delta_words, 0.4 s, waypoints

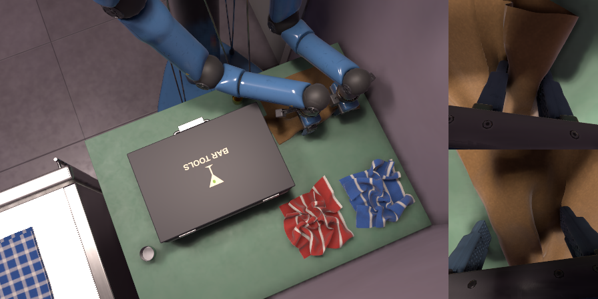R 250 1310 406, -2 100 4, -39 -5 92, 89. L 372 1323 455, -1 100 3, 38 3 -93, 38. Base. Camera 1339, 0 97 22, 100 0 0

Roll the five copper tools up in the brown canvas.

R down 3 L right 0 tipaway 0 close 4 B500500500
